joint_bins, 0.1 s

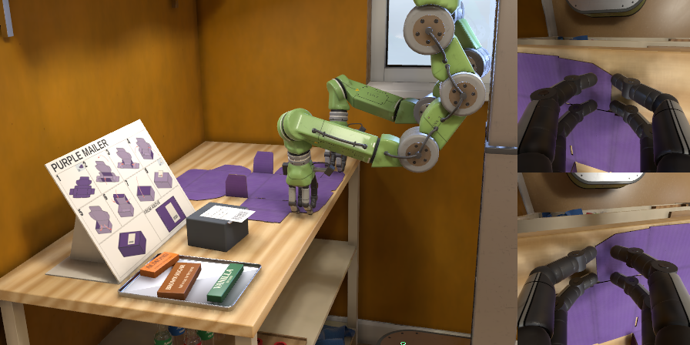R joints 13 -33 56 82 144 137 31, 385 -203 18, 0 26 -97, 2 97 26, 14, tips 18 -15 146, 18 15 146, -18 15 147, -18 -16 146. L joints 5 -29 50 86 143 138 35, 391 161 18, -1 -26 -97, 2 97 -26, 15, tips 19 15 146, 18 -15 147, -18 -16 147, -18 16 147. Torso joints 713. Base. Camera -41 1767 656, 31 -90 -31, -95 -32 -4

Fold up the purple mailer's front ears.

126 128 127 129 128 128 130 30 128 128 128 128 128 128 128 128 128 128 128 128 126 128 127 129 129 127 131 31 128 128 128 128 128 128 128 128 128 128 128 128 128 128 128 128
